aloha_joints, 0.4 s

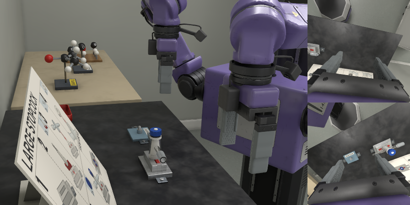R joints 168 31 52 105 7 -111 131, 361 -120 179, 1 0 -100, 68 73 1, 94. L joints 154 17 25 69 12 -112 25, 540 234 172, 0 0 -100, 48 88 0, 94. Torso joints 545. Base. Camera 1044 522 444, -67 -67 -32, -71 70 3
[2.688, 0.290, 0.441, 1.210, 0.210, -1.962, 0.430, 1.00, 2.928, 0.537, 0.905, 1.840, 0.130, -1.943, 2.288, 1.00, 0.545, 0.000, 0.000, 0.000]

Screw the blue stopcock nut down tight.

[2.690, 0.291, 0.440, 1.213, 0.209, -1.960, 0.430, 1.00, 2.821, 0.687, 1.084, 1.903, 0.115, -2.098, 2.240, 1.00, 0.545, 0.000, 0.000, 0.000]
